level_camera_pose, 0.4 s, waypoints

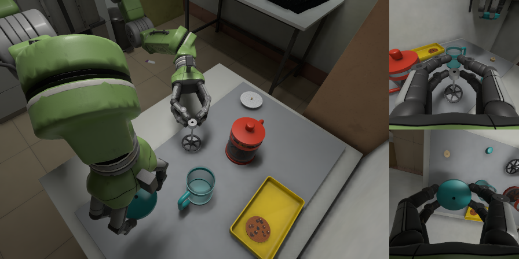R -87 386 132, 0 100 0, 49 0 87, 54, tips 19 -35 146, 18 35 146, -18 35 146, -18 -36 146. L 12 456 366, 14 24 -96, -99 0 -14, 9, tips 18 13 145, 18 -13 145, -18 -17 147, -18 19 147. Base. Camera 600, 3 81 59, 100 -4 0
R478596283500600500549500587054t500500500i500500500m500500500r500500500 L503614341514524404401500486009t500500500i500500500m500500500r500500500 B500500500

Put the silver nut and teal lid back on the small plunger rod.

R478596283500600500549500587039t500508499i498488498m498489498r498513498 L503620341514524404401500486009m500507498r500493498
